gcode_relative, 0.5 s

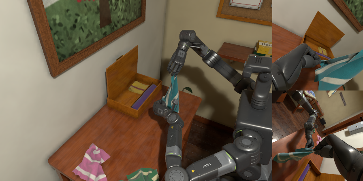R 492 -54 350, 24 16 -96, -23 97 10, 0, tips 13 44 125, 23 50 126, 4 51 128, -13 47 122, -27 49 110. L 530 12 174, 20 -93 -30, -98 -21 0, 0, tips 12 -43 125, 19 -50 125, 4 -48 126, -12 -47 122, -28 -49 109. Camera 237 894 982, 37 -69 -62, -88 -47 0

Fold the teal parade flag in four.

T1 G91 G1 X1.0 Y-1.7 Z-0.3 A0.2 B0.6 C-2.4 S0.4
T2 G91 G1 X0.6 Y1.8 Z0.6 A0.0 B-0.1 C1.6 S0.2
